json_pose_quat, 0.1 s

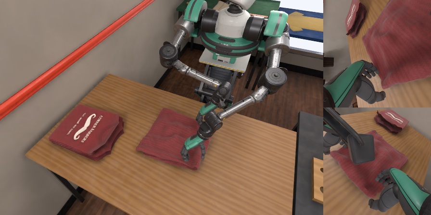R 435 52 876, 14 35 -93, 28 -91 -30, 57, tips 15 12 124, 21 82 125, 4 85 125, -13 82 121, -28 84 109. L 645 48 873, 29 34 -89, -24 93 28, 54, tips 15 -13 125, 21 -81 125, 4 -82 126, -12 -82 122, -28 -84 109. Base. Camera 1132 131 1746, -60 -31 -74, -43 90 -3
{"right": {"position": [0.435, 0.052, 0.876], "rotation": [0.166, -0.973, -0.128, -0.092], "gripper": 0.057, "thumb": [0.015, 0.012, 0.124], "index": [0.021, 0.082, 0.125], "middle": [0.004, 0.085, 0.125], "ring": [-0.013, 0.082, 0.121], "little": [-0.028, 0.084, 0.109]}, "left": {"position": [0.645, 0.048, 0.873], "rotation": [0.167, -0.094, 0.968, 0.159], "gripper": 0.054, "thumb": [0.015, -0.013, 0.125], "index": [0.021, -0.081, 0.125], "middle": [0.004, -0.082, 0.126], "ring": [-0.012, -0.082, 0.122], "little": [-0.028, -0.084, 0.109]}, "base": [0.000, 0.000, 0.000]}

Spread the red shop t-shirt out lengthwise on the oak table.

{"right": {"position": [0.435, 0.049, 0.897], "rotation": [0.144, -0.977, -0.130, -0.089], "gripper": 0.056, "middle": [0.004, 0.082, 0.125]}, "left": {"position": [0.645, 0.046, 0.895], "rotation": [0.166, -0.091, 0.972, 0.141], "thumb": [0.015, -0.012, 0.125], "index": [0.021, -0.082, 0.125], "middle": [0.004, -0.082, 0.125], "little": [-0.028, -0.085, 0.109]}}
